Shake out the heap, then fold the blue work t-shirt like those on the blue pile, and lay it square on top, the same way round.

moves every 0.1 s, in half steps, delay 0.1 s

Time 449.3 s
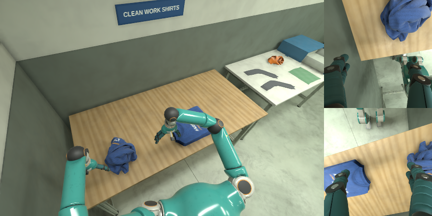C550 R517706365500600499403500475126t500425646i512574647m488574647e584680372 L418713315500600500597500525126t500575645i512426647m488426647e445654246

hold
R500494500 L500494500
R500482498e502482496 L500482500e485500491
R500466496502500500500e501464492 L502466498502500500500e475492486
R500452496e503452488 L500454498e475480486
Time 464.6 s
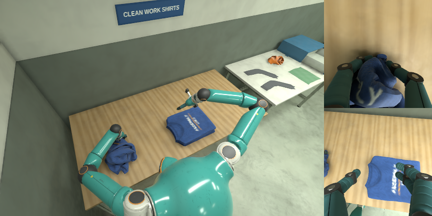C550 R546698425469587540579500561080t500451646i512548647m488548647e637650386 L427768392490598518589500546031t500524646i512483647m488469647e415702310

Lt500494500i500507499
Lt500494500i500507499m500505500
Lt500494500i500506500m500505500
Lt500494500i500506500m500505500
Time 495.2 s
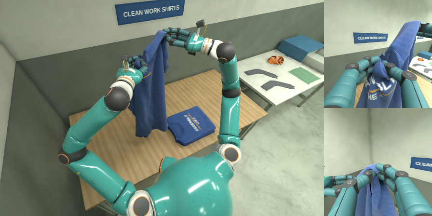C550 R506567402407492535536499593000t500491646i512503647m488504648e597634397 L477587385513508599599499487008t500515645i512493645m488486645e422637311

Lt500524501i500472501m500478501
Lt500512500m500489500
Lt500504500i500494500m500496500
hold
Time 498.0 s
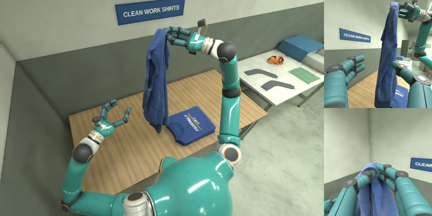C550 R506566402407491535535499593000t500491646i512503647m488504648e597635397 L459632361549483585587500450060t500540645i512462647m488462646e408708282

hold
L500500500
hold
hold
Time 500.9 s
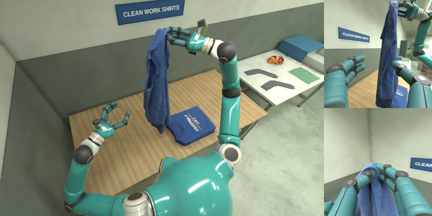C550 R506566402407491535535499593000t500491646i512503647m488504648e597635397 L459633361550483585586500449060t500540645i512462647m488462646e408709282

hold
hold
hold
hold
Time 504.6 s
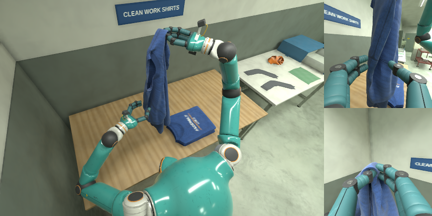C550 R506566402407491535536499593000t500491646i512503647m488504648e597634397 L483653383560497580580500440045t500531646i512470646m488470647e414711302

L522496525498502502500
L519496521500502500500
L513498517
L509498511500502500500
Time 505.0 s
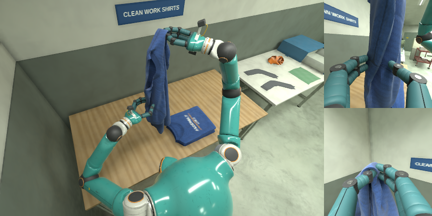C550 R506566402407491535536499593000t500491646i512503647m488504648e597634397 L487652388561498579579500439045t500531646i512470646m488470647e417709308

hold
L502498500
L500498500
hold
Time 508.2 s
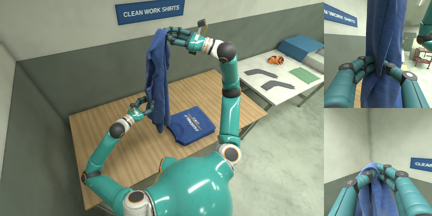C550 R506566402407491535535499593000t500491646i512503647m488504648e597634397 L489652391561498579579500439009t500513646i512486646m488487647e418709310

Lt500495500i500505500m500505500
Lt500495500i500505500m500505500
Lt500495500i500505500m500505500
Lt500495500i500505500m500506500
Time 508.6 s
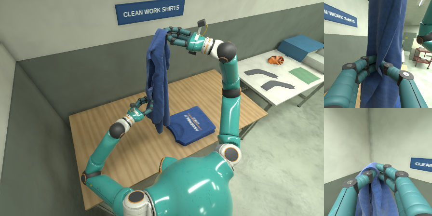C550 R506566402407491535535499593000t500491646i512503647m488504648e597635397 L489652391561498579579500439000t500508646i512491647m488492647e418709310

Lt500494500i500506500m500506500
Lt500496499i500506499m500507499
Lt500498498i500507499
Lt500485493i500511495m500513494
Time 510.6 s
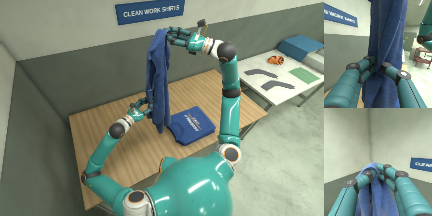C550 R506567402407492535536498593000t500491646i512503647m488504648e597635397 L487652390560499580580501440000t500506647i512495647m488495648e416708308

R498520504505502490500 L454488467497486512500
R498524506507504486500 L445484459495482516500
R500526506509504483500 L441480456495482518500
R500526504511504485500 L439476456495482516500
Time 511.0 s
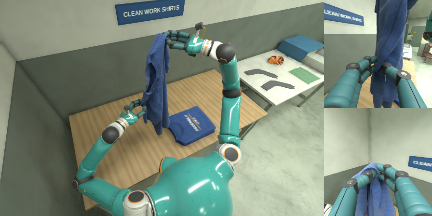C550 R506572403407499537537490592000t500491646i512503647m488504648e598635397 L477649382550507586586508450000t500506647i512495647m488495648e409699298

R498526504509502485500 L439474456495482516500
R498524504507502486500 L439468456495482516500e479454451
R500522506507504486500 L439464458495482516500
R500524506509504485500 L441460460495482514500
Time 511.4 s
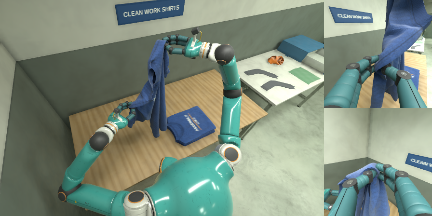C550 R506578404408507539537480591000t500491646i512503647m488504648e599635397 L463643373536516592590518461000t500506647i512495647m488495648e403689287

R498524504509502485500 L445454461495484514500
R498524504509502485500 L450450465495484516500
R498524504509504485500 L456446469495482516500
R500524506507504486500 L460438470495482516500
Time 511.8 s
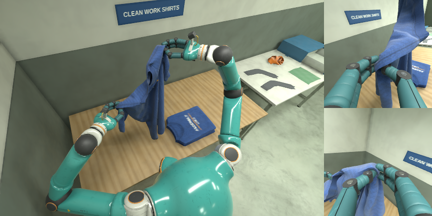C550 R506583405410514542536470588000t500491646i512503647m488504648e600635397 L451633365522522595592527472000t500506647i512495647m488496648e402676279

R500524506507504486500 L462432472495482516500
R500524506509504485500 L464430476495480516500
R498526506509502485500 L469428480495480516500
R498530506509502483500 L473428484495480520500
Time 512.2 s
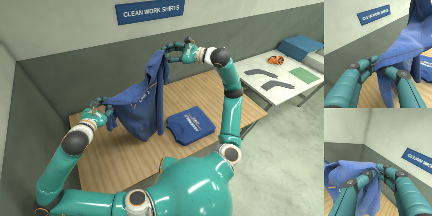C550 R506589407413521545535460585000t500491646i512503647m488504648e600635397 L442618359506528596591538484000t500506646i512495647m488496648e403660275

R498532506511504483500 L477430487495478520500
R498528506511504483500 L483434489495478520500
R498526506509504485500 L487442491497480518500
R498520502507502488500 L492456495497486512500
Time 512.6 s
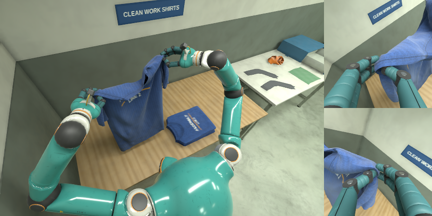C550 R505595408418528549531450581000t500491646i512503647m488504648e600635397 L437604356487531594586550496000t500506646i512495647m488496648e408645280

R500516502505502492500 L494470498499490508500
L498484500
R500502502
hold
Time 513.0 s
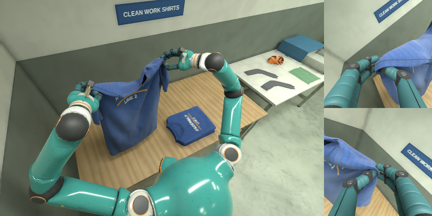C550 R506598409420530551530446579000t500491646i512503647m488504648e600635397 L436598356480531593584555500000t500506646i512495647m488496648e410641282

hold
hold
hold
hold
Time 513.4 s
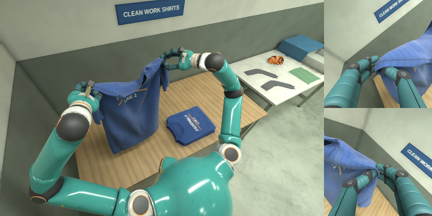C550 R505598409420530551530446579000t500491646i512503647m488504648e600635397 L436598356480531593584555500000t500506646i512495647m488496648e410641282

hold
hold
hold
hold
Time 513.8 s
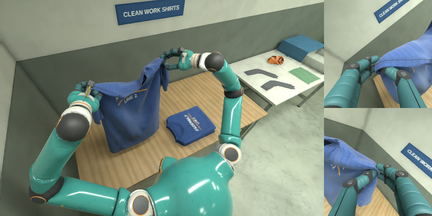C550 R505598409420530551530446579000t500491646i512503647m488504648e600635397 L436598356480531593584554500000t500506646i512495647m488496648e410642282

hold
hold
hold
hold
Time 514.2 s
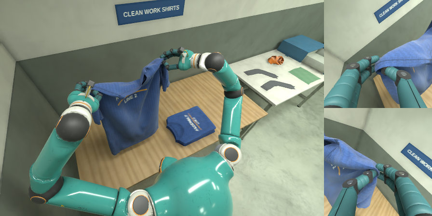C550 R505598409420530551530446579000t500491646i512503647m488504648e600635397 L436598356480531593584554500000t500506646i512495647m488496648e410642282

hold
hold
hold
hold
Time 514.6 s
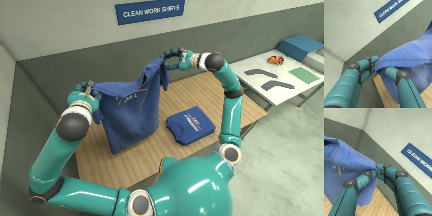C550 R505598409420530551530446579000t500491646i512503647m488504648e600635397 L436598356480531593584554500000t500506646i512495647m488496648e410642282

hold
hold
hold
hold
hold
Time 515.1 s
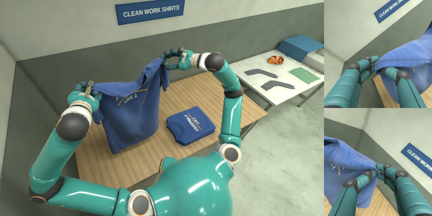C550 R505598409420530551530446579000t500491646i512503647m488504648e600635397 L436598356480531593584554500000t500506646i512495647m488496648e410642282

hold
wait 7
R502500502502500496500 L498500498498500504500
R504500502506498494500 L498498498497500508500
R506500504511496489500 L498498498495500514500
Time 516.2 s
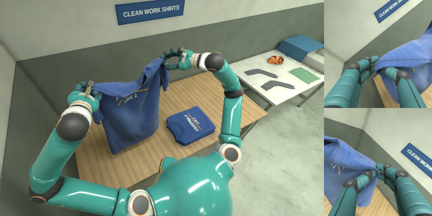C550 R506598409420531551528444578000t500491646i512503647m488504648e600635397 L435598355479531593583556500000t500506646i512495647m488496648e410641282

R508500507515496487500e508494496 L498500496493502518500
R511500509519496485500e512492493 L498500496491502523500
R513498509519496485500 L498500496491502523500
R512496507519496485500 L500496494491502523500
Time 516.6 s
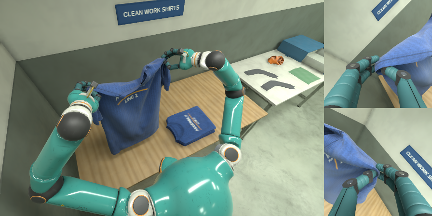C550 R508598410422533553519433571000t500491646i512503647m488504648e602634396 L435598355475533591574568496000t500506646i512495647m488496648e411640282

R511502509517496485500 L498500496491502521500
R508500507513498489500 L498500498493500516500
R504500504508498494500 L498500498497500510500
R502500502504500496500 L500500498498500504500
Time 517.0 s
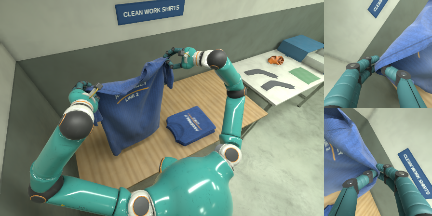C550 R510598412423534554511424564000t500491646i512503647m488504648e603633395 L434598354472534590564577491000t500506646i512495647m488496648e411638282

hold
hold
hold
hold
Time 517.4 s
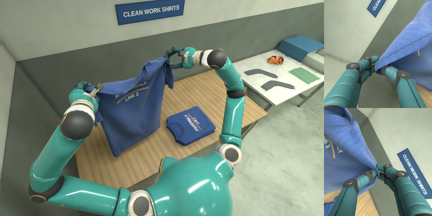C550 R510598412424535555510423563000t500491646i512503647m488504648e603633395 L434598354472534590563577491000t500506646i512495647m488496648e411638282

hold
hold
hold
hold
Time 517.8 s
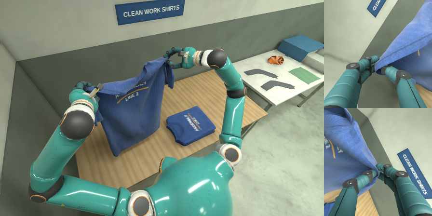C550 R510598412424535555510423563000t500491646i512503647m488504648e603633395 L434598354472534590563577491000t500506646i512495647m488496648e411638282

hold
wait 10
R470430536513500511500 L470432538513500511500
R441362574525498522500 L443362576525500522500
R437360578527500520500 L439360582527500522500
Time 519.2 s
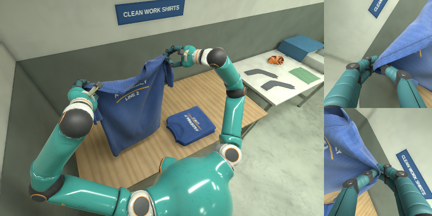C550 R506588417422527556514420558000t500491646i512503647m488504648e594629394 L430588359470527592559581495000t500506646i512495647m488496648e415634288

R465422548517502513500 L463422548517500513500
R500492500504500504500 L498494500504500502500
R539574451487500491500e557526514 L539574449489500491500
R563636422475500480500e589538516 L563634420477500481500
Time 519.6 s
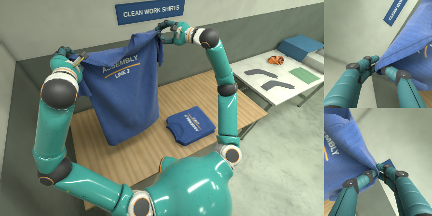C550 R500577424421519558518417552000t500491646i512503647m488504648e593628394 L425577366469519593555584501000t500506646i512495647m488496648e415634289

R558630430477500479500 L556628428475500482500
R528570464487500489500 L528568462485500489500
R493488508500500500500 L493488508500500500500
R457406553515500513500 L457408555515500511500
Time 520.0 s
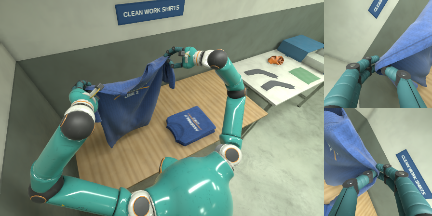C550 R510597412423533555511422562000t500491646i512503647m488504648e602633395 L434597354471532590562578492000t500506646i512495647m488496648e412638283

R435356580525500520500 L437358582525500520500
R448384565523500517500 L450384565523500519500
R478448529 L478448527
R517528481496500498500e528510506 L515528481496500498500
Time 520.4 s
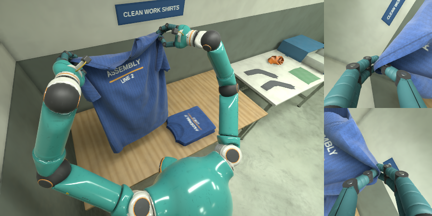C550 R499574426421517558519416551000t500491646i512503647m488504648e587626392 L423574368469517594553585503000t500506646i512495647m488496648e417631292

R550604437481500487500 L550602439483500485500
R567646420473502480500 L563644418475500478500
R546606441479500483500 L544604439479500483500
R519546477491500491500 L516544475
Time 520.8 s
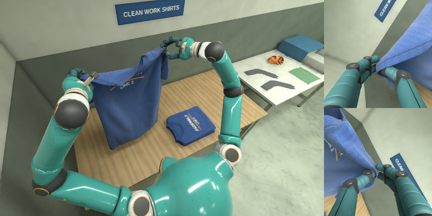C550 R509595413423532556512422561000t500491646i512503647m488504648e602633396 L433596355471531591561579493000t500506646i512495647m488496648e411638283

hold
hold
L500498500498500500500
hold
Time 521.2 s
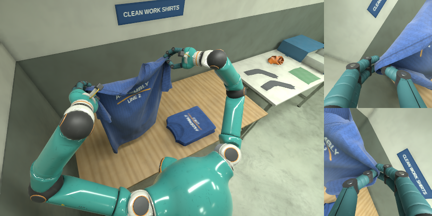C550 R510598412424535555510423563000t500491646i512503647m488504648e602634396 L434598354472534590563577490000t500506646i512495647m488496648e411638283

L500500498
hold
hold
hold
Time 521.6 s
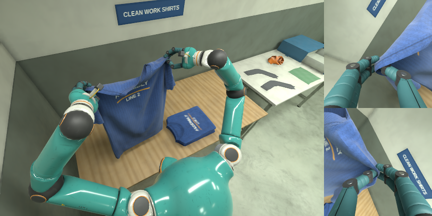C550 R510598412424535555510423563000t500491646i512503647m488504648e602633395 L434598354472534590563577490000t500506646i512495647m488496648e411638282

hold
hold
hold
hold
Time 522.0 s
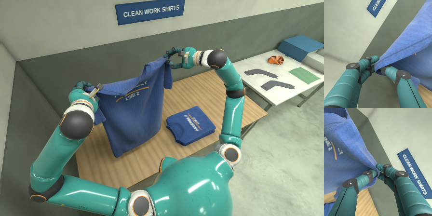C550 R510598412424535555510423563000t500491646i512503647m488504648e602633395 L434598354472534590563577490000t500506646i512495647m488496648e411638282

hold
hold
hold
hold
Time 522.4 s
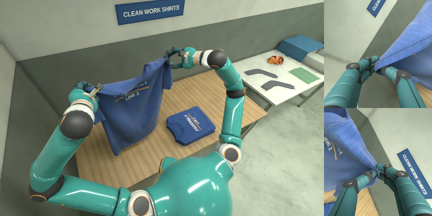C550 R510598412424535555510423563000t500491646i512503647m488504648e602633395 L434598354472534590563577490000t500506646i512495647m488496648e411638282

hold
hold
hold
hold
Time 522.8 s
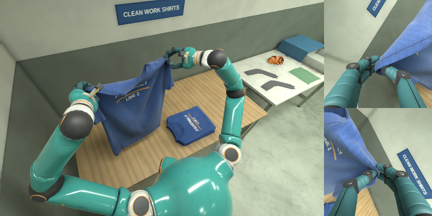C550 R510598412424535555510423563000t500491646i512503647m488504648e602633395 L434598354472534590563577490000t500506646i512495647m488496648e411638282

hold
hold
hold
hold
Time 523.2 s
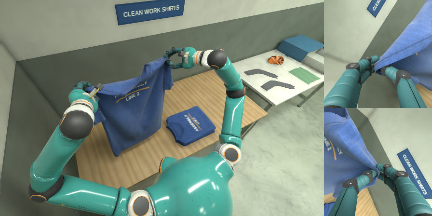C550 R510598412424535555510423563000t500491646i512503647m488504648e602633395 L434598354472534590563577490000t500506646i512495647m488496648e411638282

hold
hold
hold
hold
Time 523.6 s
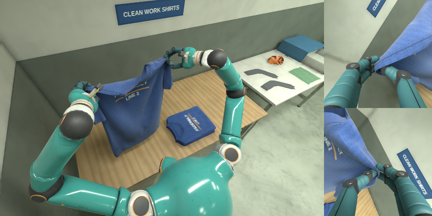C550 R510598412424535555510423563000t500491646i512503647m488504648e602633395 L434598354472534590563577490000t500506646i512495647m488496648e411638282

hold
hold
hold
hold
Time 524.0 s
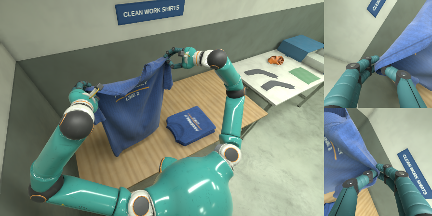C550 R510598412424535555510423563000t500491646i512503647m488504648e602633395 L434598354472534590563577490000t500506646i512495647m488496648e411638282

hold
hold
hold
hold
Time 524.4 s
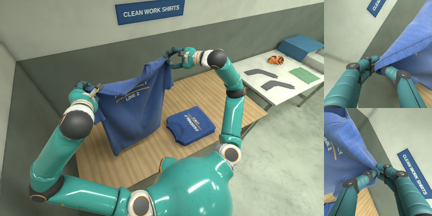C550 R510598412424535555510423563000t500491646i512503647m488504648e602633395 L434598354472534590563577490000t500506646i512495647m488496648e411638282

hold
hold
hold
hold
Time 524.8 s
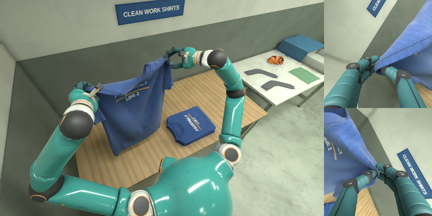C550 R510598412424535555510423563000t500491646i512503647m488504648e602633395 L434598354472534590563577490000t500506646i512495647m488496648e411638282

hold
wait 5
R497500510 L502500504500498500500
R491500523502502500500 L506500508502496500500
R486500537504502500500 L511500511502496502500e504492502
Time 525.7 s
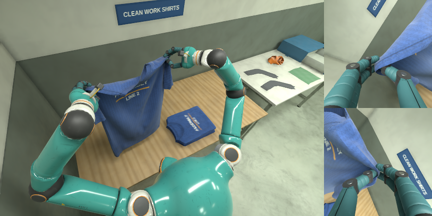C550 R509598415424534555510423562000t500491646i512503647m488504648e602634396 L435598355470534589563577492000t500506646i512495647m488496647e412638283

R483500547506502502500 L513500515504494502500e506488500
R480500557508504501500 L515498517504492502500e508486507
R474502564510506501500 L517502523504490502500
R472498566510504501500 L519500523504490502500
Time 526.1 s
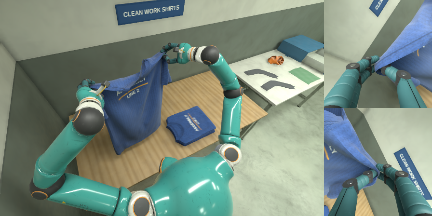C550 R505598426426531559513419557000t500491646i512503647m488504648e598635397 L438598358465531588562578498000t500506646i512495647m488496647e413635285

R472502568510504499500 L518502525504490502500
R470498564510506501500 L522500527504492502500e515480517
R470498564510506501500 L524500527504490502500e517476513
R470500564510504501500 L524500525504490502500e517480521
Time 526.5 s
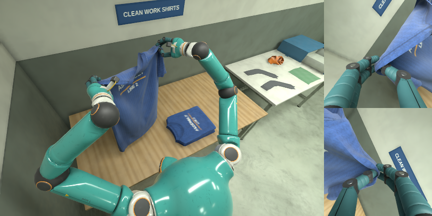C550 R498598441428527564514415551000t500491646i512503647m488504648e592637399 L442598364458528586561579504000t500506646i512495647m488496647e417631290

R468500564510504501500e470502502 L524500527504490504500e518484529
R466500564512506501500 L524500531504490504500e522478525
R466496562512506503500 L526500532506490502500e523474519
R466500562510506501500 L526502532504490502500e524478525
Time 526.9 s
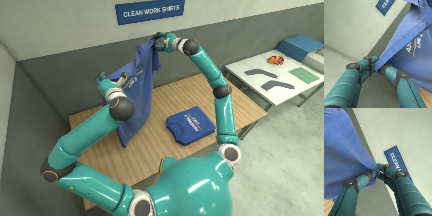C550 R491599456430521568516412544000t500491646i512503647m488504648e584638399 L447599371451525583559580512000t500506646i512495647m488496647e421627295

R466498560510506501500 L526500532504490502500e528476526
R467500554510504501500 L526502532504492502500e527474518
R471500548508504501500 L522500529504492502500e525480516
R478500535508504501500 L517500521504494502500
